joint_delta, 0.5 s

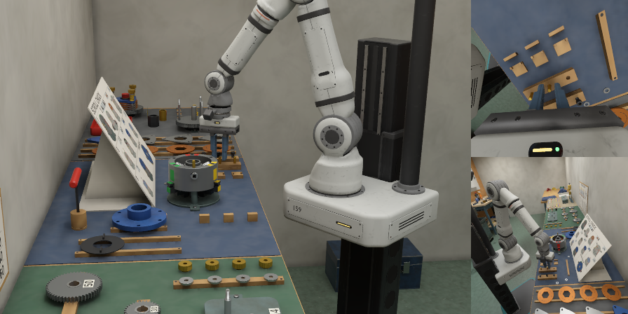R joints 69 10 134 0 36 -99, 187 -334 43, 0 0 -100, 50 -87 0, 20. Torso joints 439. Base. Camera 1477 1013 611, -68 -67 -29, -71 71 1

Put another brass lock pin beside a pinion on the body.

R500504501500494500480 B500500500
